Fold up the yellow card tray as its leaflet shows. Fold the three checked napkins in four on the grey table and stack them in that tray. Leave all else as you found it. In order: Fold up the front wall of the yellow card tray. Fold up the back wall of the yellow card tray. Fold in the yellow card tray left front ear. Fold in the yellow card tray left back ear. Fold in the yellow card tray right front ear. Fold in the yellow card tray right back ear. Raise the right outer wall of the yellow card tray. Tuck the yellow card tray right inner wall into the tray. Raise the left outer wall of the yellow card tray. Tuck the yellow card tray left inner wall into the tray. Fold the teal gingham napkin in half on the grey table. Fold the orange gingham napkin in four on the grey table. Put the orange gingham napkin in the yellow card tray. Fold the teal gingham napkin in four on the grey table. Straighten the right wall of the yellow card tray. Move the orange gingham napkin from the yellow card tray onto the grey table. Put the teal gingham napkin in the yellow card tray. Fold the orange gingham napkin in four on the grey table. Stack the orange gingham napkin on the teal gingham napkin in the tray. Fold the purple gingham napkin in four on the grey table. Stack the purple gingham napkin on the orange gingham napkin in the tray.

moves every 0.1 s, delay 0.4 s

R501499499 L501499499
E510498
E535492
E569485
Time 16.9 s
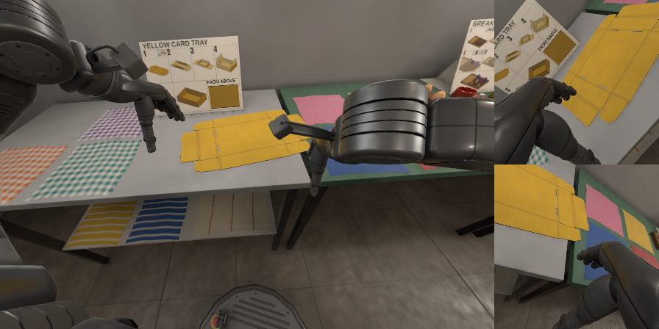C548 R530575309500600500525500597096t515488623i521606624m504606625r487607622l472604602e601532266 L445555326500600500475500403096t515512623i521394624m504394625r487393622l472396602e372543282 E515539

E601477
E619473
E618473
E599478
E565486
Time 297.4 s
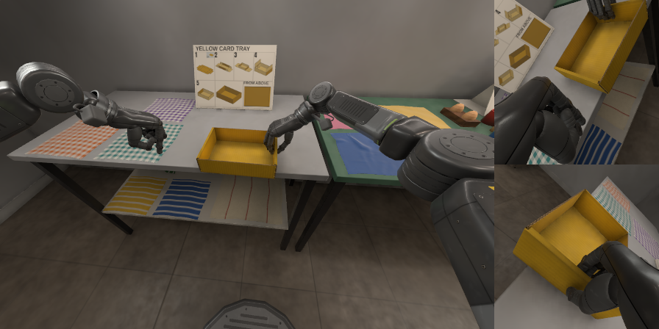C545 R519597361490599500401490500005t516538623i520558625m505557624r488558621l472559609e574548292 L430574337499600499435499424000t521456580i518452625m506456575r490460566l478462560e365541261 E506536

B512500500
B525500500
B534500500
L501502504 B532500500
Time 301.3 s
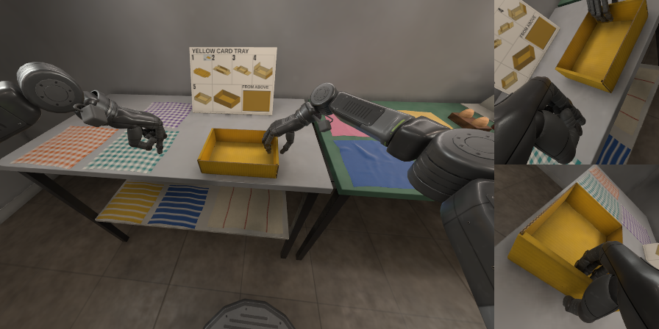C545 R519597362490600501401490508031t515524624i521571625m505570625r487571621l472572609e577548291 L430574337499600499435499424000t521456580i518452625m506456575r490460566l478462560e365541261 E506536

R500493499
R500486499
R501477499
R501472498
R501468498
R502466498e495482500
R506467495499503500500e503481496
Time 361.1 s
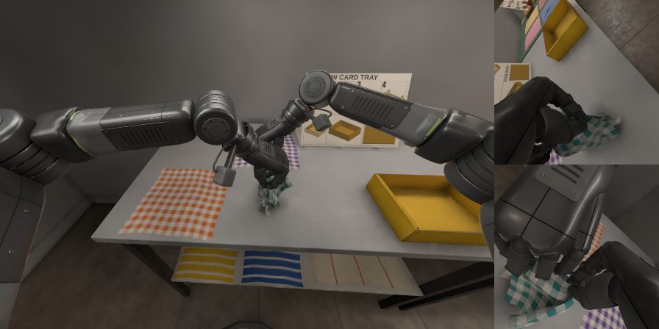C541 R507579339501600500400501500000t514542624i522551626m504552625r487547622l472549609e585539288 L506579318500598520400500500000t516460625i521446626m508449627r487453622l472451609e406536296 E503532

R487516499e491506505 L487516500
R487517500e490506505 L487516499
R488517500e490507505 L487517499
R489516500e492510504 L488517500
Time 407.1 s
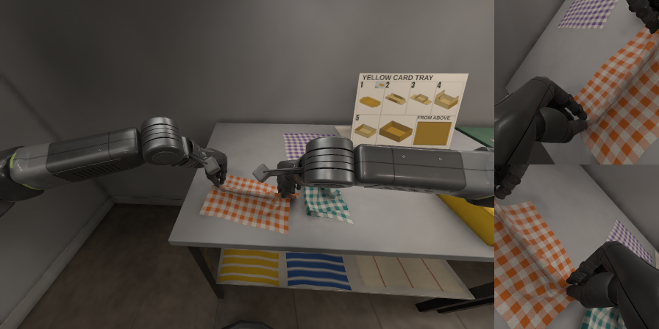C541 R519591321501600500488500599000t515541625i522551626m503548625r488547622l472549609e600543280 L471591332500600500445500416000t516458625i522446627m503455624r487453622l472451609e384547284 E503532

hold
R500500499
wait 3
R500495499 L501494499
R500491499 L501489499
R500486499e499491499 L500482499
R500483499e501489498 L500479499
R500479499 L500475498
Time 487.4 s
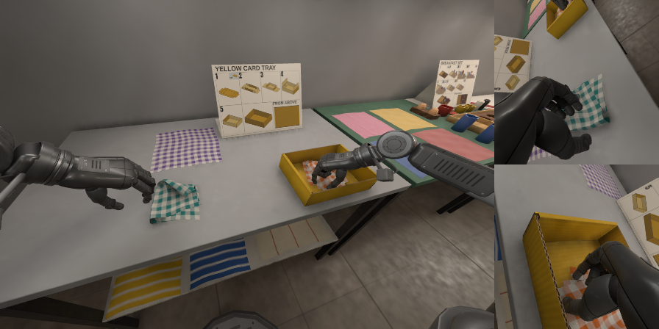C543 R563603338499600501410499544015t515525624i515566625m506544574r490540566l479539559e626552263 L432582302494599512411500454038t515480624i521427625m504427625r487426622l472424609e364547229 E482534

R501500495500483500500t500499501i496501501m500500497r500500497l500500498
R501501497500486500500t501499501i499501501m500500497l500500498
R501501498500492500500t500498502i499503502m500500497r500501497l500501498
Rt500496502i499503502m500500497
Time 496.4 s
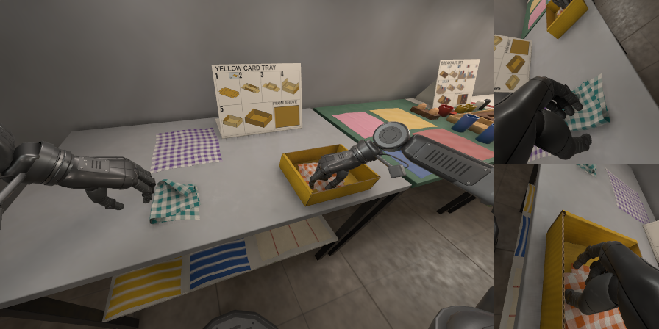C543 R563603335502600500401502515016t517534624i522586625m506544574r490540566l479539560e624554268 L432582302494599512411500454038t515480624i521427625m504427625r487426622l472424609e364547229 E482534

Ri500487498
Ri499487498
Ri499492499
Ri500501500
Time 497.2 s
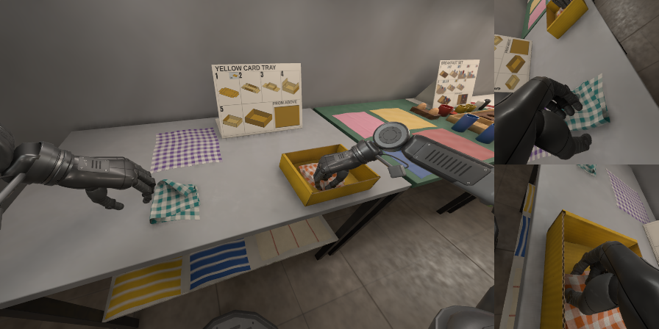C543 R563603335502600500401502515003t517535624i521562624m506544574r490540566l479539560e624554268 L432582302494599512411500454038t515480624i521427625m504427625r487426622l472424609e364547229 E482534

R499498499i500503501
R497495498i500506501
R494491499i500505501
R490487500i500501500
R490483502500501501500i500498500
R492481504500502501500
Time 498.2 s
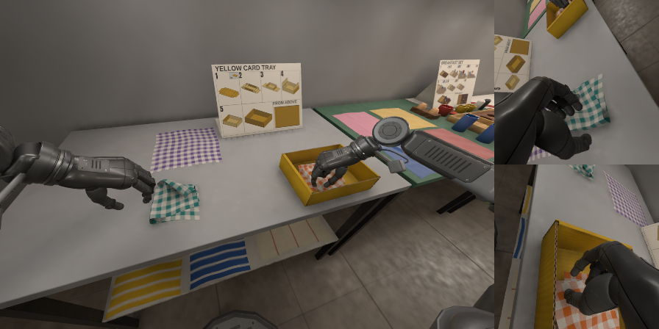C543 R560599335502600499401502516008t517534624i521570626m506544574r490540566l479539560e623554269 L432582302494599512411500454038t515480624i521427625m504427625r487426622l472424609e364547229 E482534

hold
Ri500497500m499495499r500495500l502497501
Ri500493500m499498504r500499506l501500506
Rm499503509r499502508l500501507
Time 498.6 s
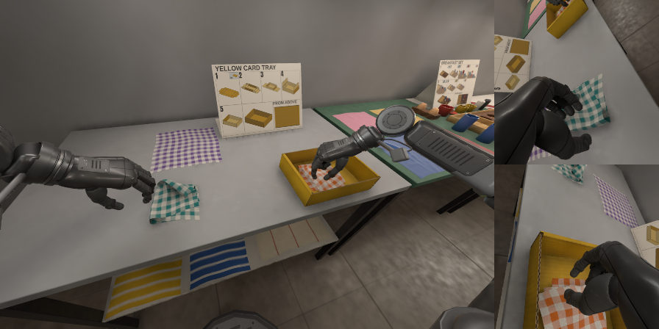C543 R559593337501600499402501519007t517534624i521569626m506544574r490540566l479539560e623555271 L432582302494599512411500454038t515480624i521427625m504427625r487426622l472424609e364547229 E482534

Rm500503509r499502509l499501508
Rm500504509r499503509l499502507
Rm500505509r499504509l499503507
Rm500505508r500504509l499504507
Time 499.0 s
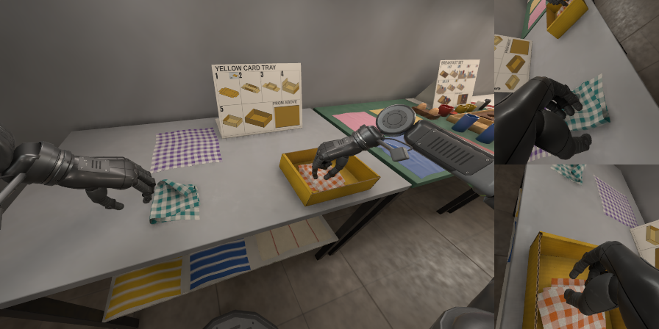C543 R559593337501600499402501519004t517534624i521566626m506541575r490537568l480537562e622555271 L432582302494599512411500454038t515480624i521427625m504427625r487426622l472424609e364547229 E482534

Rm500503507r500505509l499504507
Rm499501505r500504507l499505507
Rm499500505r500503506l499505507
Rm500500505r500501505l500503505
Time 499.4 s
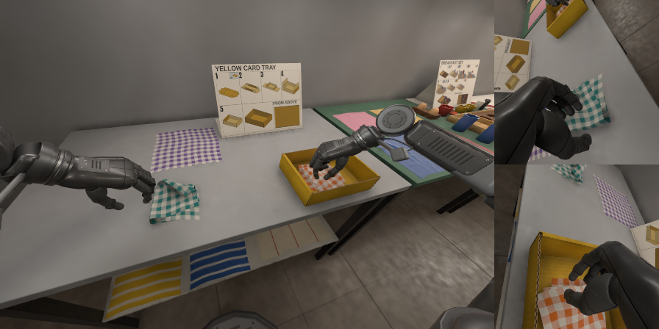C543 R559593337501600499402501519005t517534624i521562626m506546587r489541580l478540572e622555271 L432582302494599512411500454038t515480624i521427625m504427625r487426622l472424609e364547229 E482534

Rm500500505r500500505l500502504
Rm500501505r499500504l500501504
R501498500500499500500m500501505r499501505l503502504
R504498501501496500500m500501505r499501505l503502504
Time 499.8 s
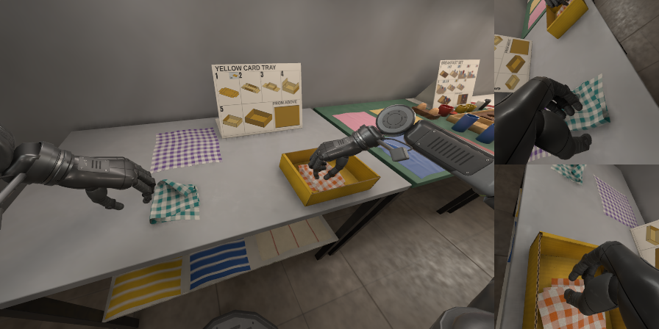C543 R559593337501600499402501519006t517534624i521562626m505549596r489547591l477546582e622555271 L432582302494599512411500454038t515480624i521427625m504427625r487426622l472424609e364547229 E482534

R507499503502492499500m500501505r500501504l501502504
R511499505502489499500m500501505r500501504l501502504
R513499506502487499500m500501505r500501504l501502504
R515499507502486499500m500502505r500501504l500502504
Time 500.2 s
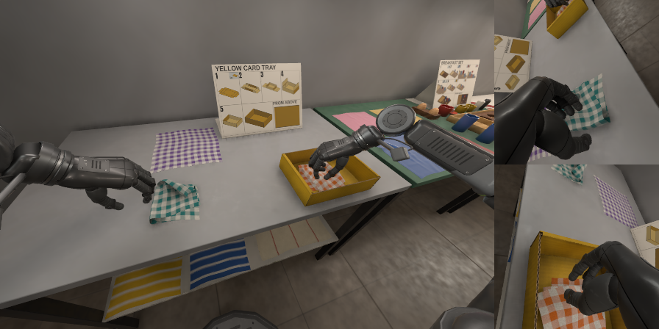C543 R559593337501600499402501519007t517534624i521562626m505549602r488547596l475547586e622555272 L432582302494599512411500454038t515480624i521427625m504427625r487426622l472424609e364547229 E482534

R515500507503485499500m500502505r501502504l500502503
R516500507503485499500m500503505r501502504l500502503
R515502506502486498500m500503504r500502504l500502503
R515504505501488497500m499503504r500502504l500502503
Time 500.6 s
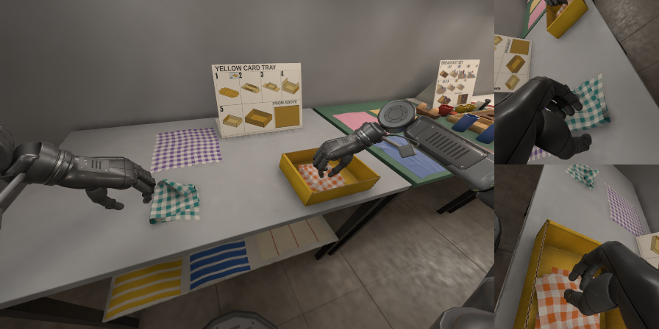C543 R564593340501600502400501503008t517534624i521562626m505551610r488549603l477549592e621556274 L432582302494599512411500454038t515480624i521427625m504427625r487426622l472424609e364547229 E482534

R514507504501490497500m499503504r500502504l499502503
R514508504501491498500m500502504r500502504l499502503
R514509503501492498500m500503504r500503504l499502503
R514509504500495498500m500503504r499503504l500502503
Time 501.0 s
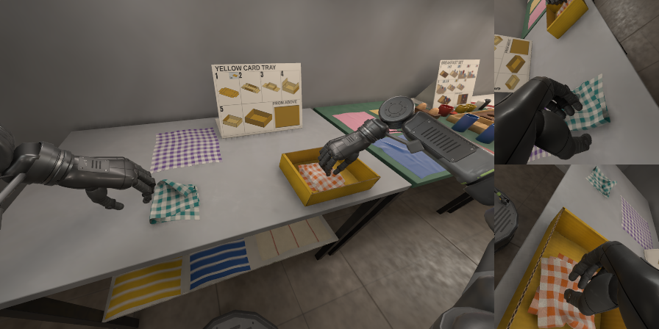C543 R570594343502600505402503483009t517534624i521562626m505555616r488551608l477552596e619557278 L432582302494599512411500454038t515480624i521427625m504427625r487426622l472424609e364547229 E482534

R514508503500497499500m500503504r499503504l500502503
R513507503m500503503r500503504l500503503
R512506502m500502502r500503503l499503503
R509504502r500504503l499504503
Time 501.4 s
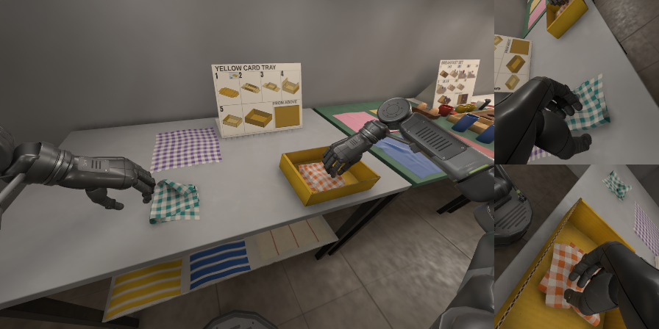C543 R576597345504600507405506471011t517534624i521562626m504558621r488555614l475555600e618558280 L432582302494599512411500454038t515480624i521427625m504427625r487426622l472424609e364547229 E482534

R505502501r500504503l499504502
R502500500l499504502
Rr500502502l499504502
hold
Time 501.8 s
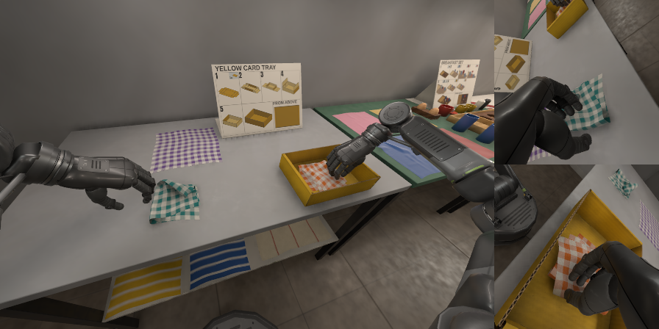C543 R582601347505600507405506469013t517534624i521562626m504562625r488559618l475558604e617559281 L432582302494599512411500454038t515480624i521427625m504427625r487426622l472424609e364547229 E482534

Rl499503502
R499499499l499503502
R500502499
R500505499
R500505499
R500504499
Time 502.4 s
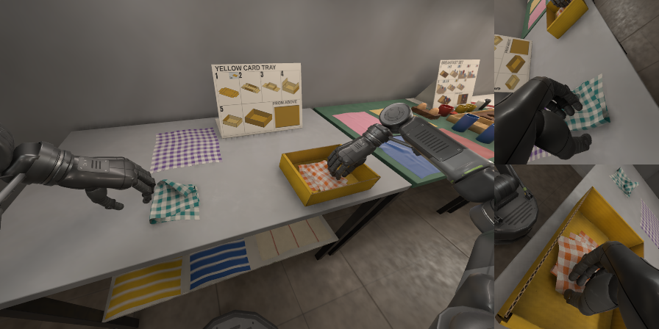C543 R583601347505600507405507469013t517534624i521562626m504562625r488563622l473565608e617559281 L432582302494599512411500454038t515480624i521427625m504427625r487426622l472424609e364547229 E482534

R501503500
R501502500
hold
hold
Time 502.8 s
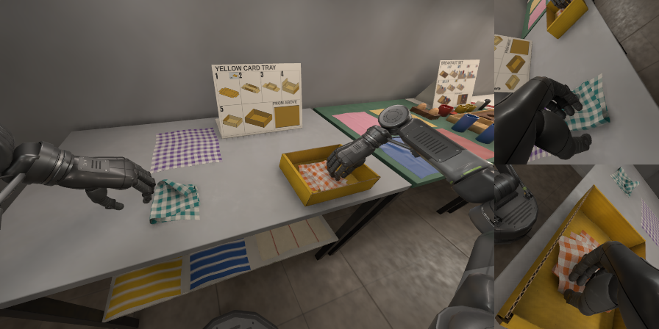C543 R583603347504600507405506469013t517534624i521561625m504562625r488563622l472567609e617559281 L432582302494599512411500454038t515480624i521427625m504427625r487426622l472424609e364547229 E482534

R500498500
R500494500
R499488501500500499500
R497483502
R494483506
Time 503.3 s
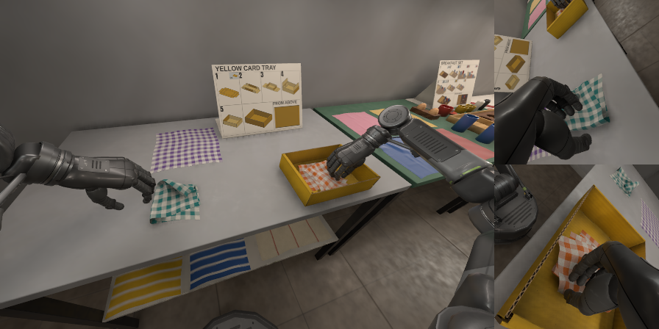C543 R583603348504600507405506469013t517534624i521561625m504562625r488563622l472567609e617559281 L432582302494599512411500454038t515480624i521427625m504427625r487426622l472424609e364547229 E482534

R492487512500501499500
R492493513
hold
R498498501
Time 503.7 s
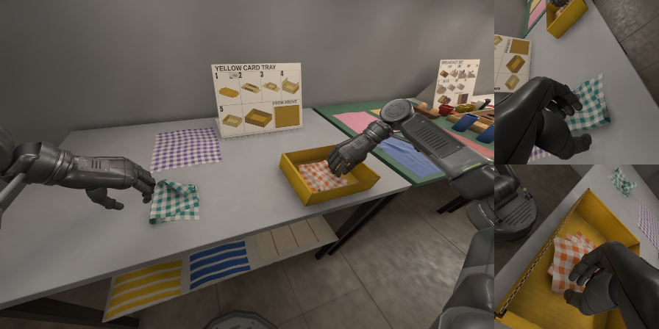C543 R582598348505600507405507469013t517534624i521562626m504562625r488563622l472567609e616559282 L432582302494599512411500454038t515480624i521427625m504427625r487426622l472424609e364547229 E482534

hold
R500499499
R500508509
R500521523500499501500
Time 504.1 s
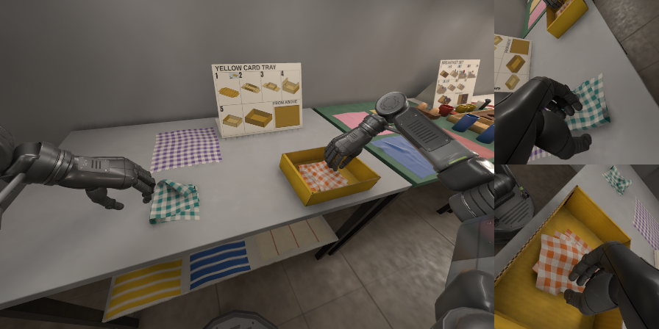C543 R580596352506600506405508470013t517534624i521562626m504562625r488563622l472567609e613560287 L432582302494599512411500454038t515480624i521427625m504427625r487426622l472424609e364547229 E482534

R499523524
R499514513
R500504502
R501503499
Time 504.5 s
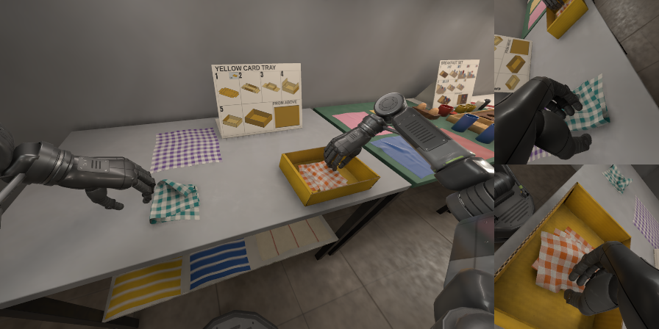C543 R580598355506600507405507470013t517534624i521562626m504562625r488563622l472567609e612560288 L432582302494599512411500453038t515480624i521427625m504427625r487426622l472424609e364547229 E482534

R501503499501500499500
hold
hold
R501495499t498497500i498502500m500495496r500493496l502494498
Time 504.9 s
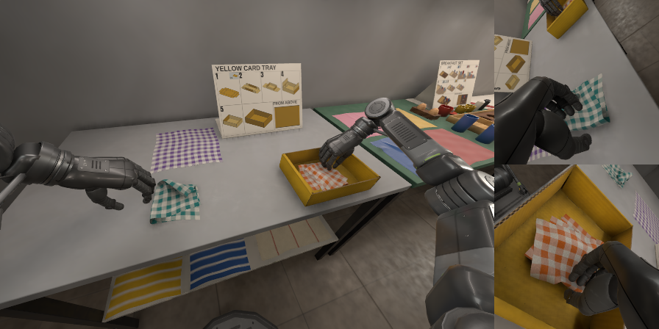C543 R580603360504600507405506469012t517534624i521560625m504562625r488563622l472567609e607562294 L432582302494599512411500454038t515480624i521427625m504427625r487426622l472424609e364547229 E482534

R500487498t498491500i494509500m501479467r502475467l507473477
R498476496t499486500i493516500m502483451r502478449l507473453
R496467494500501500500t500488500i496513500m501493461r502488457l503484457
R490463492499502500500i499507500m501502485
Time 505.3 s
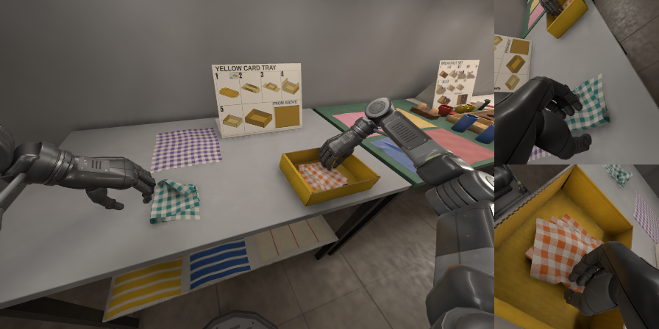C543 R580603360505600507405506469012t517534624i521560625m504562625r488563622l472567609e608562293 L432582302494599512411500454038t515480624i521427625m504427625r487426622l472424609e364547229 E482534

R483463492499503501500m500499498r500502493l500501494
R476466491498503502500m500499498r500501496l500500498
R473469490497504502500m500500497r500501497
R471472488496504502500m500501497l500500499
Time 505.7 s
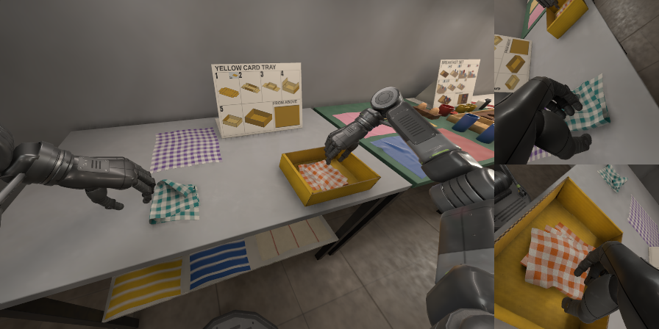C543 R579593359505600507405507470024t515520625i515575625m506544578r490539572l479539564e608560293 L432582302494599512411500454038t515480624i521427625m504427625r487426622l472424609e364547229 E482534

R469474488497504502500
R466478488498504502500m500500499e498494502
R464483488498504502500
R462489487499505501500
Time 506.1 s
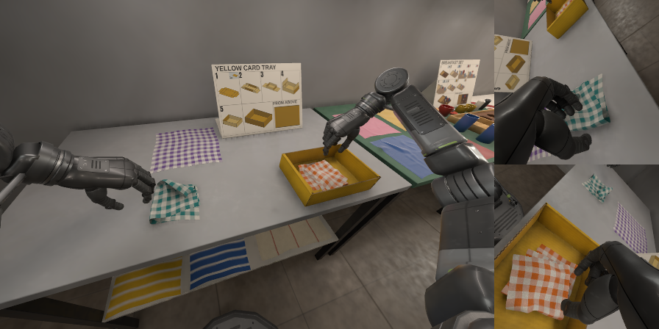C543 R570581355503600503403504475026t515519624i515576625m506544576r490540567l479539560e607558294 L432582302494599512411500454038t515480624i521427625m504427625r487426622l472424609e364547229 E482534

R460494487500505501500
R460497487500504500500
R460497487500504500500
R460497487500504500500
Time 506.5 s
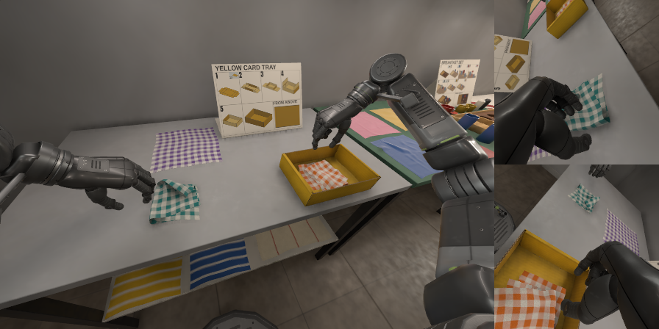C543 R556573351501600500402501480026t515519624i515576625m506544574r490540567l479539560e606555295 L432582302494599512411500454038t515480624i521427625m504427625r487426622l472424609e364547229 E482534

R461497487500504501500
R461497487500504501500e490499509
R461497488500504501500e489497509
R463497488500504500500
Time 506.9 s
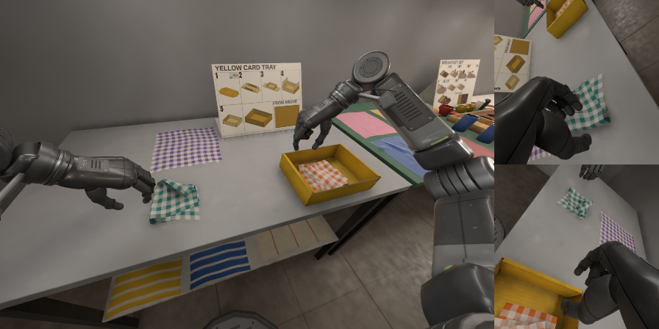C543 R540572346501600500401501486026t515519624i515576625m506544574r490540567l479539560e604556297 L432582302494599512411500454038t515480624i521427625m504427625r487426622l472424609e364547229 E482534

R466497489500504500500
R472498491
R480498493501502501500
R489498496
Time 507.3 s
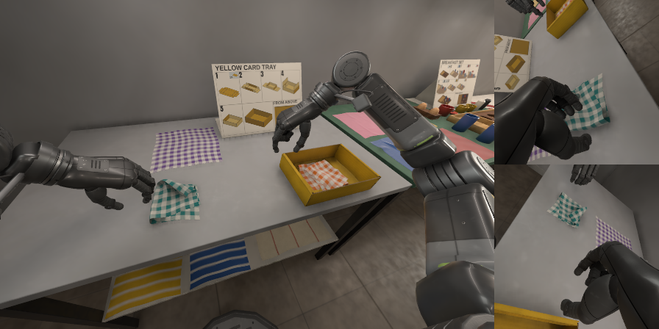C543 R524571342501600500400501492026t515519624i515576625m506544574r490540567l479539560e600556301 L432582302494599512411500454038t515480624i521427625m504427625r487426622l472424609e364547229 E482534

hold
R500499499
hold
hold
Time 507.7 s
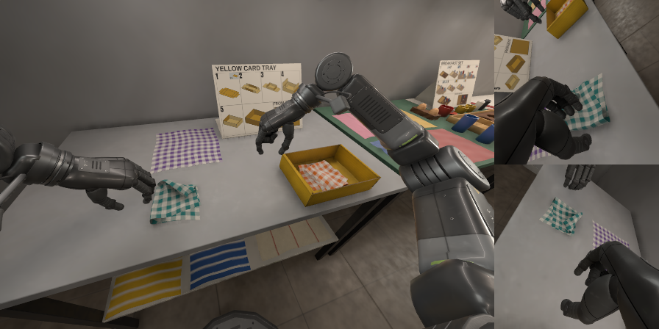C543 R514571339501600500400501495026t515519624i515576625m506544574r490540567l479539560e595556304 L432583302494599512411500454038t515480624i521427625m504427625r487426622l472424609e364547229 E482534

hold
hold
R501499499
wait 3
R506500500500501500500
R513501500500503500500
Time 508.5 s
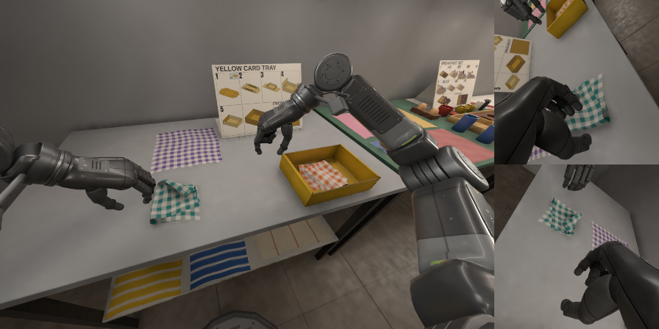C543 R514571339500600501400500496026t515519624i515576625m506544574r490540567l479539560e595556305 L432582302494599512411500454038t515480624i521427625m504427625r487426622l472424609e364547229 E482534

R522502500500505500500
R528502500500506500500
R532502501499506500500
R534503501499506500500
R535503502500507500500
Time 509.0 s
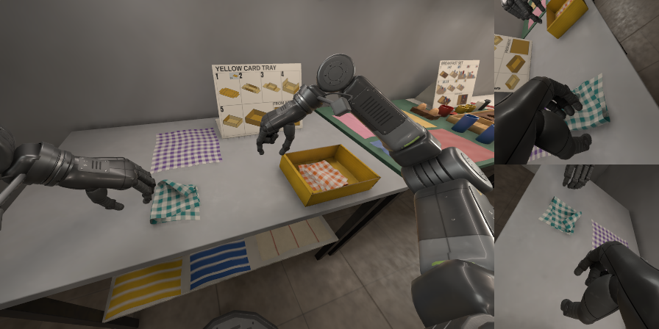C543 R516571339500600500400500497026t515519624i515576625m506544574r490540567l479539560e597556303 L432583302494599512411500454038t515480624i521427625m504427625r487426622l472424609e364547229 E482534

R534503501500507500500
R534504500500507500500
R533507499500507500500
R532512498500507499500
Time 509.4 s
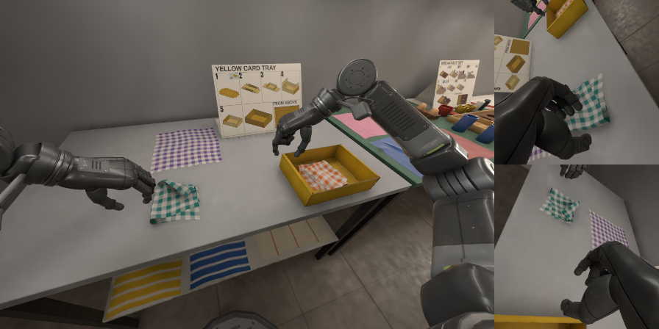C543 R528572339500600499400500506026t515519624i515576625m506544574r490540567l479539560e605557296 L432582302494599512411500454038t515480624i521427625m504427625r487426622l472424609e364547229 E482534

R530516497500506499500
R528519495500505500500
R526521494500505500500
R521522494500504500500
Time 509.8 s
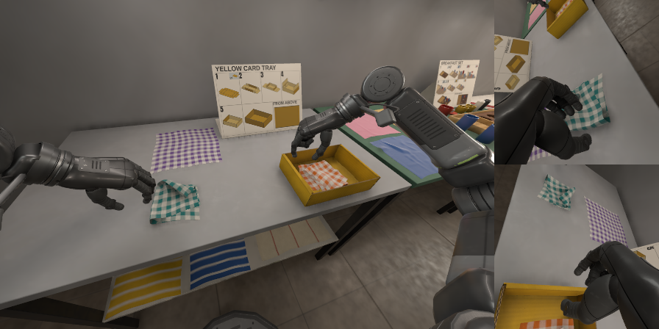C543 R542575340500600500401500516026t515519624i515576625m506544574r490540567l479539560e613557287 L432582302494599512411500454038t515480624i521427625m504427625r487426622l472424609e364547229 E482534

R516523494500503500500
R509520495
R504515496
R501509498
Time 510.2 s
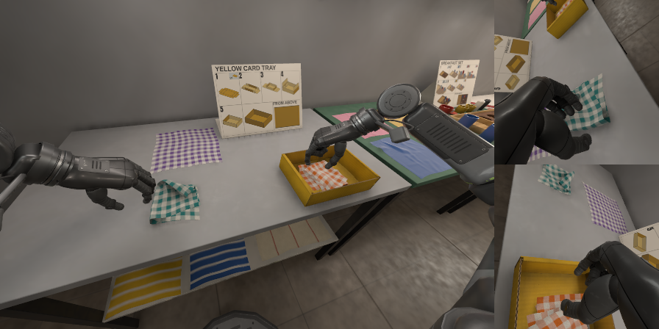C543 R552581339500600500403500522026t515519624i515576625m506544574r490540567l479539560e620556276 L432582302494599512411500454038t515480624i521427625m504427625r487426622l472424609e364547229 E482534

hold
hold
hold
hold
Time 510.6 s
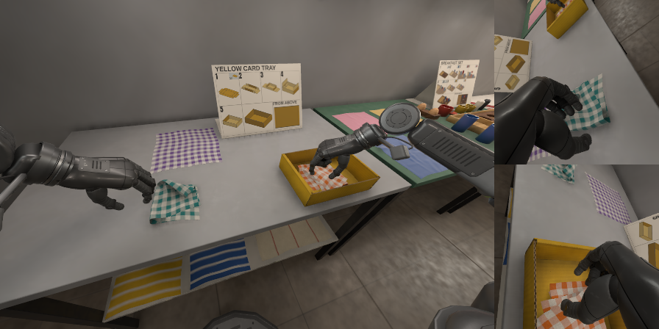C543 R558591337500600499403500526026t515519624i515576625m506544574r490540567l479539560e623554270 L432582302494599512411500454038t515480624i521427625m504427625r487426622l472424609e364547229 E482534

hold
R499498499
hold
R499498499
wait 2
Rt497483500i505491501
Rt496480500
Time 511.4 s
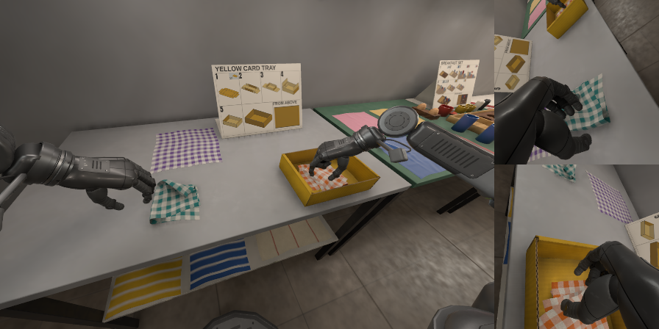C543 R558592337500600499403500526026t515519624i515576625m506544574r490540567l479539560e623554270 L432582302494599512411500454038t515480624i521427625m504427625r487426622l472424609e364547229 E482534

Ri505490500
Ri502493499
hold
hold
hold
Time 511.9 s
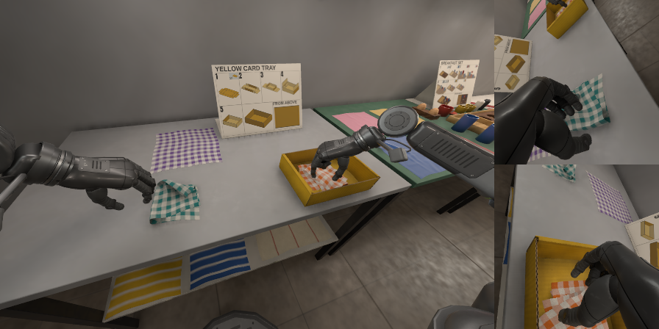C543 R558592337500600499403500526038t513503625i520568626m506544574r490540567l479539560e623554270 L432582302494599512411500454038t515480624i521427625m504427625r487426622l472424609e364547229 E482534

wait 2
R500500498500501500500
R501502498499502500500
R501503498497503500500
R501504498497503500500
R501505498497502501500
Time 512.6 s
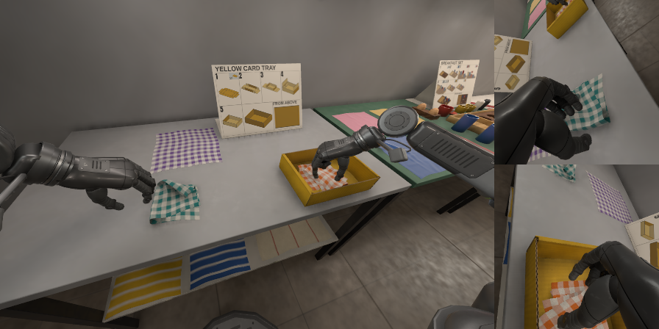C543 R558592337500600499403500526040t512499624i521562625m506544574r490540567l479539560e623554270 L432582302494599512411500454038t515480624i521427625m504427625r487426622l472424609e364547229 E482534

R502505498497502501500
R502505498497503501500
R502504498497503500500
R501504498497502500500
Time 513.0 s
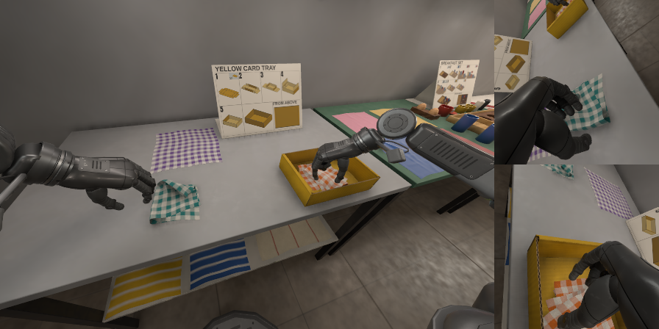C543 R559593337500600496404501529040t512499624i521562625m506544574r490540567l479539560e623554270 L432582302494599512411500454038t515480624i521427625m504427625r487426622l472424609e364547229 E482534

R501504498498501500500
R501505498498501501500
R501505498
R500505498500501500500
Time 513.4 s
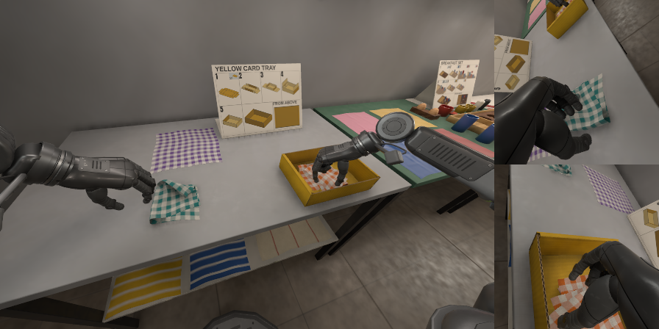C543 R560596336498600492405501533040t512499624i521562625m506544574r490540567l479539560e623554269 L432582302494599512411500454038t515480624i521427625m504427625r487426622l472424609e364547229 E482534

R500505498
R500505498
R500505499
R500504499
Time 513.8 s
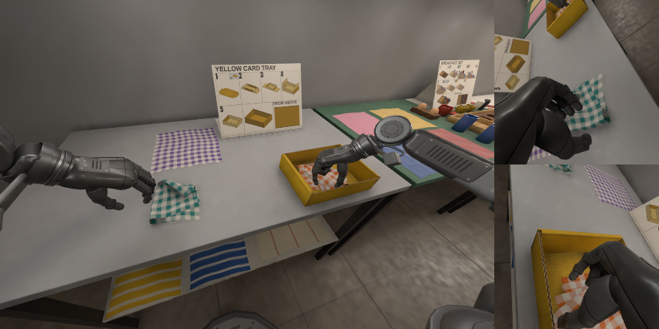C543 R560598336497599489406501534040t512499624i521562625m506544574r490540567l479539560e624555269 L432582302494599512411500454038t515480624i521427625m504427625r487426622l472424609e364547229 E482534

R500503499
hold
hold
hold
